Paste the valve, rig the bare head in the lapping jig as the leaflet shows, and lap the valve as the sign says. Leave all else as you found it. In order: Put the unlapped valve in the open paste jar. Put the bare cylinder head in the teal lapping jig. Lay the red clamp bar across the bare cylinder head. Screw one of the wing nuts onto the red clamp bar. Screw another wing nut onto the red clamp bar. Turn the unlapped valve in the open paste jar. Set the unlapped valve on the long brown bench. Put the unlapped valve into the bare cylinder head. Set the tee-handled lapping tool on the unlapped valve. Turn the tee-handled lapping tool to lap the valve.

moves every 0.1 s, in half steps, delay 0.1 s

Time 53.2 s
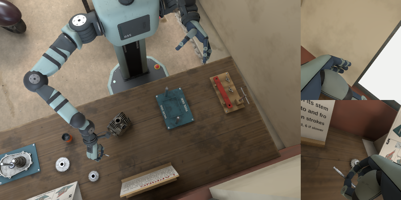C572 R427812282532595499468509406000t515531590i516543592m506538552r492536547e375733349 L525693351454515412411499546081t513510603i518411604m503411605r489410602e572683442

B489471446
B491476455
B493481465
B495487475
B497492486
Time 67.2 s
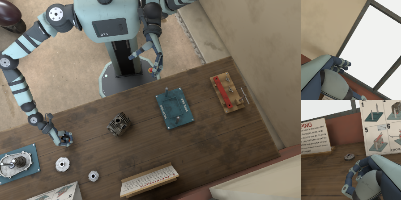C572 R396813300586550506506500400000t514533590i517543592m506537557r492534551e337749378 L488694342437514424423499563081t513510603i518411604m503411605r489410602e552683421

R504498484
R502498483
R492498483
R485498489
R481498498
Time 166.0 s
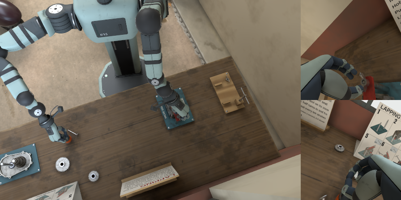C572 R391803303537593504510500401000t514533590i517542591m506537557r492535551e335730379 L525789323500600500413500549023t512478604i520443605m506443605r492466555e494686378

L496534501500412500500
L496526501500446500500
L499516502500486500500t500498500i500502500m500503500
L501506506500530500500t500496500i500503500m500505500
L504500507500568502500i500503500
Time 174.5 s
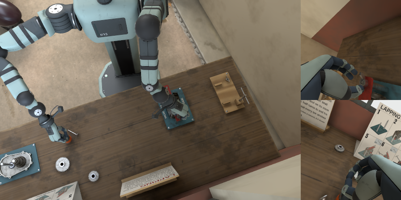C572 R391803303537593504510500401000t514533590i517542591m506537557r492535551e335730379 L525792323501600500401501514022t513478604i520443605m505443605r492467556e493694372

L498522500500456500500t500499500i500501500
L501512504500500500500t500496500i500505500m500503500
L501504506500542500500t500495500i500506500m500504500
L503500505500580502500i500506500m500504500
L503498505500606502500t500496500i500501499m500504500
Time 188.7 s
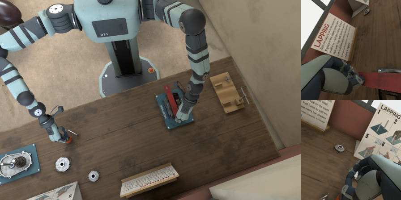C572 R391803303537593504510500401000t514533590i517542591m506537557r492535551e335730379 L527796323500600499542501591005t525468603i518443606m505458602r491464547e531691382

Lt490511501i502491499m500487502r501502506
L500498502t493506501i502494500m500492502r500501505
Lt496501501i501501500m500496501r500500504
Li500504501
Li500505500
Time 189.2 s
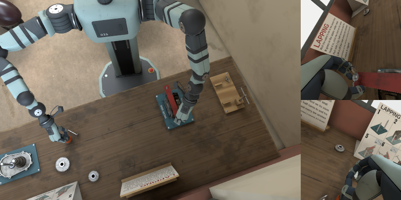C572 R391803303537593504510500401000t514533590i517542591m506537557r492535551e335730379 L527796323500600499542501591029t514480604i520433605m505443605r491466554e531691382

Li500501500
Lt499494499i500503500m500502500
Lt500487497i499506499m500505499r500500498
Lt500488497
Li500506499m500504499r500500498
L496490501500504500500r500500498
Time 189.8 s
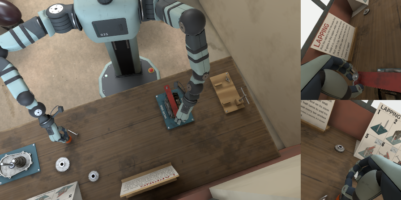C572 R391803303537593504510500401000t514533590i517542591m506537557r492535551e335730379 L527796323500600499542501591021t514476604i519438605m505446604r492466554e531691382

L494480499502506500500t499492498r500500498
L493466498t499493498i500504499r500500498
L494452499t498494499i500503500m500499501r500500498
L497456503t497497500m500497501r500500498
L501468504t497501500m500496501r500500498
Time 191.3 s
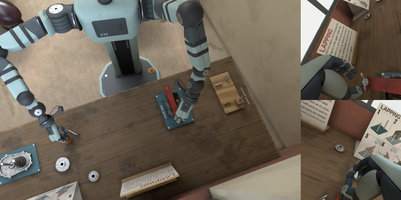C572 R391803303537593504510500401000t514533590i517542591m506537557r492535551e335730379 L526787323501600500544500590025t513479604i520442605m505442605r492466555e529685386

hold
hold
L505498505500496500500
L513498509500490500500
L522496515500480500500
L531494519498470500500
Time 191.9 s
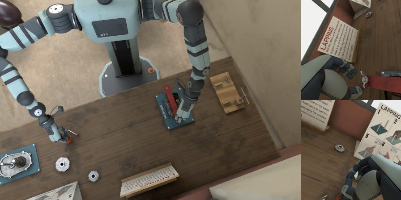C572 R391803303537593504510500401000t514533590i517542591m506537557r492535551e335730379 L528787324501600500538500593025t513479604i520442605m505442605r492466555e529684387

L538496521500466500500
L543500524500464500500
L549504523500462500500
L555506523500462500500
L560510524500464500500
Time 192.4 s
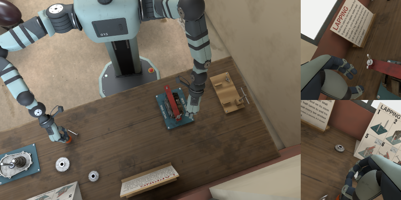C572 R391803303537593504510500401000t514533590i517542591m506537557r492535551e335730379 L540787329500600500506500600025t513479604i520442605m505442605r492466555e530682391

L564514527500464500500
L567518529500462500500
L569518528500462500500
L568518526500464500500
L568518526500464498500
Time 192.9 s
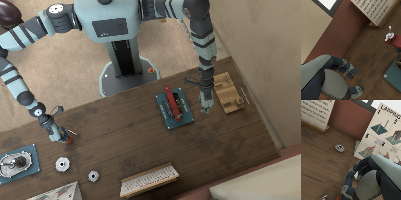C572 R391803303537593504510500401000t514533590i517542591m506537557r492535551e335730379 L555791335500600500476500597025t513479604i520442605m505442605r492466555e534683392

L566518527500464500500
L566518527500464500500
L566516525500464500500
L562514524500466498500
L544512520500476498500
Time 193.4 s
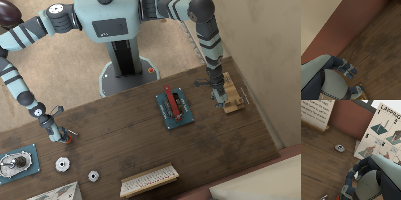C572 R391803303537593504510500401000t514533590i517542591m506537557r492535551e335730379 L574797342500600500444500583025t513479604i520442605m505442605r492466555e540688391

L528508514500484500500
L514502507500492500500
hold
hold
L499500502
B499499500
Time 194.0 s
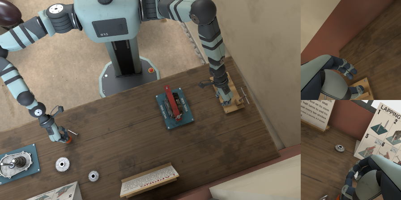C572 R391803303537593504510500401000t514533590i517542591m506537557r492535551e335730379 L578798343500600500438500578025t513479604i520442605m505442605r492466555e541689391

B494493500
B485481500
B475469500
B468460500
B466458499
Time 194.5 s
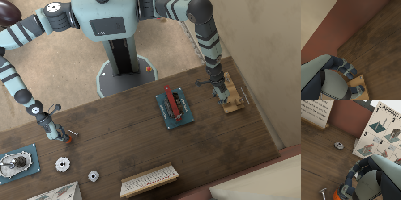C572 R386803306536593504511500401000t514533590i517542591m506537557r492535551e327730384 L572799347499600500438499578025t513479604i520442605m505442605r492466555e533689396

B469461499
B476470500
B486482501
hold
hold
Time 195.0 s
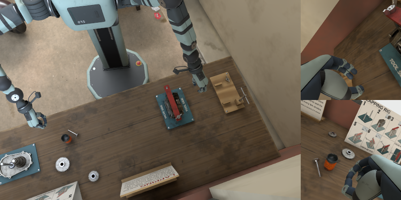C572 R364803320537593504510500401000t514533590i517542591m506537557r492535551e309730395 L550797360500600500438500579025t513479604i520442605m505442605r492466555e515690407

hold
hold
L492490508
hold
hold
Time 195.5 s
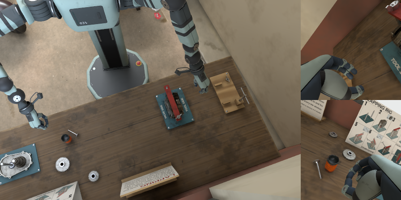C572 R365803319537593504510500401000t514533590i517542591m506537557r492535551e308730396 L552797360500600500438500579025t513479604i520442605m505442605r492466555e515689408

hold
hold
hold
L506500507500494500500
L515504513500488500500
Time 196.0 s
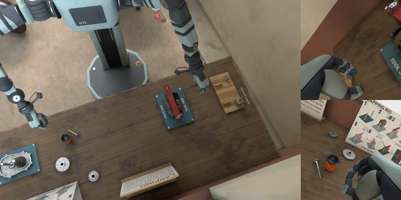C572 R366803319537593504510500401000t514533590i517542591m506537557r492535551e308730396 L552798359500600500438500579025t513479604i520442605m505442605r492466555e515689408

L529512518500478500500
L541518523500468500500
L548520527500464500500
L552522528500462498500
L553522530500460498500
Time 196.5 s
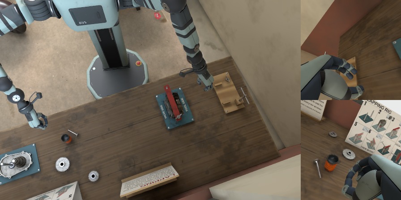C572 R365803319537593504510500401000t514533590i517542591m506537557r492535551e308730396 L561802364500600500421500561025t513479604i520442605m505442605r492466555e517694405

L550520529500460500500
L548520529500462500500
L548520529501462498500
L550522529501460498500
L550522529500460500500
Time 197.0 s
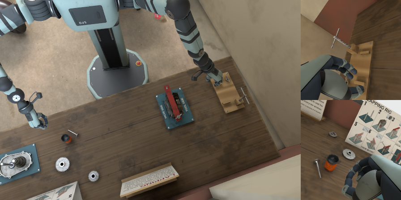C572 R365803319537593504510500401000t514533590i517542591m506537557r492535551e308730396 L574808372500600500404500530025t513479604i520442605m505442605r492466555e521701403

L550522529500462500500
L552520528500462500500
L554520526500460498500
L551520524500460498500
L551520524500462500500
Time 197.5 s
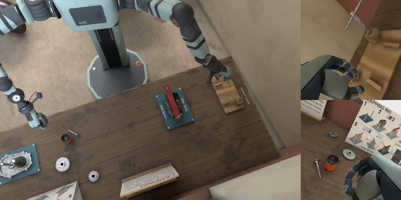C572 R365803319537593504510500401000t514533590i517542591m506537557r492535551e308730396 L587813377500600500400500498025t513479604i520442605m505442605r492466555e525710402

L547520523500466500500
L537514518500474498500
L524508513500484498500
L510502508500492500500
hold
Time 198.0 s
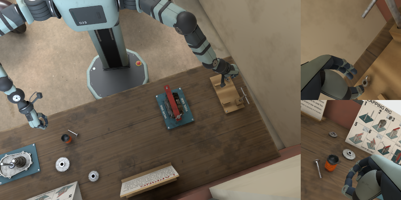C572 R366803319537593504510500401000t514533590i517542591m506537557r492535551e308730396 L597818382500600500404500472025t513479604i520442605m505442605r492466555e529720401

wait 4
L498498500
hold
L498500500
hold
hold
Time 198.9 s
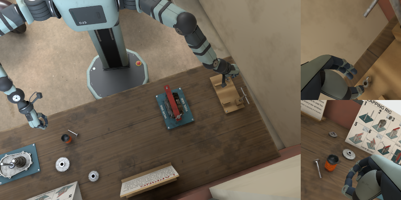C572 R365803319537593504510500401000t514533590i517542591m506537557r492535551e308730396 L598818382500600500404500470025t513479604i520442605m505442605r492466555e529721401

L499508502
L499520502
L501528504
L501530504
L499526502
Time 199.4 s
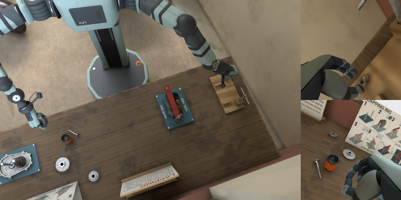C572 R365803319537593504510500401000t514533590i517542591m506537557r492535551e308730396 L598822382500600500405500470025t513479604i520442605m505442605r492466555e530726400

L498520500
L499510502
L499502502
hold
hold
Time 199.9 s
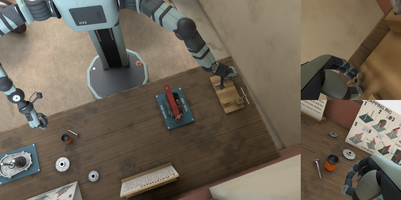C572 R365803319537593504510500401000t514533590i517542591m506537557r492535551e308730396 L598826382500600500405500470025t513479604i520442605m505442605r492466555e530728400

L499500502
L499502502
L499506502
L500506500
L499498502
hold
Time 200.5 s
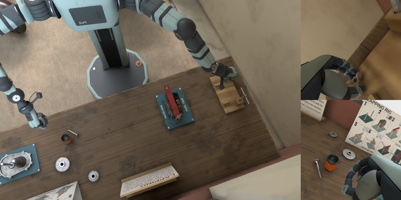C572 R365803319537593504510500401000t514533590i517542591m506537557r492535551e308730396 L598827382500600500405500470025t513479604i520442605m505442605r492466555e530729400

hold
hold
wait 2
Lm500501500
L500498500t500497500i500503500m500504500
Lt500496500i500504500m500505500
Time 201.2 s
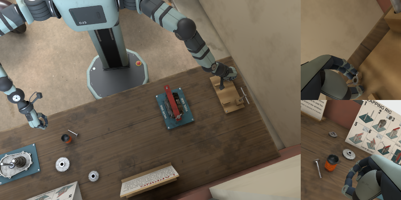C572 R365803319537593504510500401000t514533590i517542591m506537557r492535551e308730396 L598827382500600500405500470024t513479604i520442605m505443605r492466555e530729400

Li500504500m500505500
Lt500497500i500504500m500505500
Lt500497500i500504500m500505500
Lt500497500i500504500m500505500
Lt500497500i500504500m500505500
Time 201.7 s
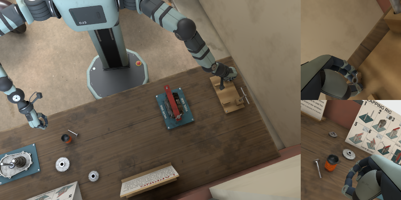C572 R365803319537593504510500401000t514533590i517542591m506537557r492535551e308730396 L598827382500600500404500470013t513475604i520448605m505450606r492466555e530729400

Lt500501500i500505500m500500499
Li500503500
Lt500495499i499501500m500503499
Lt501489498i499501499m500506499r500500498
Lt501492498i499500499m500504499
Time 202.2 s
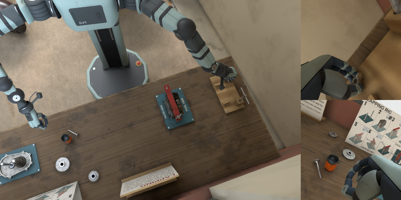C572 R365803319537593504510500401000t514533590i517542591m506537557r492535551e308730396 L598827382500600500404500470012t513475604i520451606m505452605r492466555e530729400

L499500502i499502499r500500497
Lt500493498i499504499m500504498
L499492502r500500498
L499480502t499492498r500500498
L499468502r500500498
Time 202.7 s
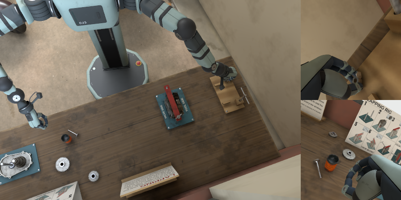C572 R366803319537593504510500401000t514533590i517542591m506537557r492535551e308730396 L598825382500600500404500470010t513474604i520450606m505452605r492466552e530728400

L499460502r500500498
L499460502m500505498r500500498
L499466502t500491498r500500498
L501478504r500499498
Li500504498
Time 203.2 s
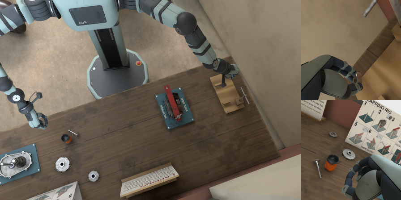C572 R365803319537593504510500401000t514533590i517542591m506537557r492535551e308730396 L598817382500600500404500470010t513474604i520450606m505452605r492466549e529720401

Lt500491497
Lr500499499
Lt500490497
L490496500i499504499m499506497
L479490497
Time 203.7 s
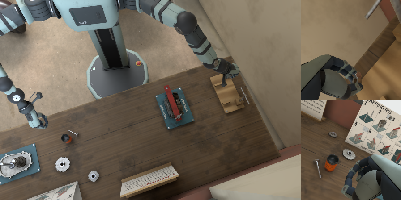C572 R365803319537593504510500401000t514533590i517542591m506537557r492535551e308730396 L598817382500600500404500470010t513473604i520450605m505452605r492464547e529720401

L458482490500502500500r500499500
L437474487500504500500t500490497i499505498
L419466481
L406462478500504500500
L402462477500506500500
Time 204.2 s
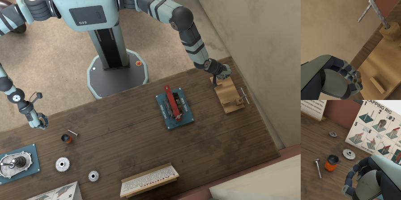C572 R366803319537593504510500401000t514533590i517542591m506537557r492535551e308730396 L583811378500600500404500472009t513473604i520451605m504453605r492463547e524711400

L402462477500506500500
L404462476500504500500
L404462476500504500500
L404462476500504502500
L404462478500504502500
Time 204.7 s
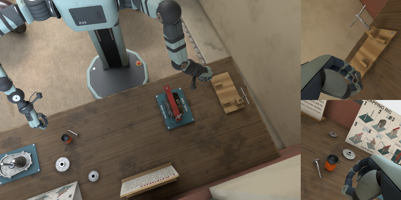C572 R365803319537593504510500401000t514533590i517542591m506537557r492535551e308730396 L558801372501600500403500477009t513473604i520451605m504453605r492463547e512698397

L404462478500504500500
L404462476500506500500
L404462476
L404462476500504502500
L404462476500506502500
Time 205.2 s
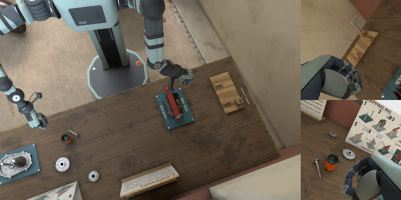C572 R365803319537593504510500401000t514533590i517542591m506537557r492535551e308730396 L532792365500600500402500481009t513473604i520451605m504453605r492463547e497688397

L406462478500506500500
L421476482500504500500
L448496488
L476512494
L494520499
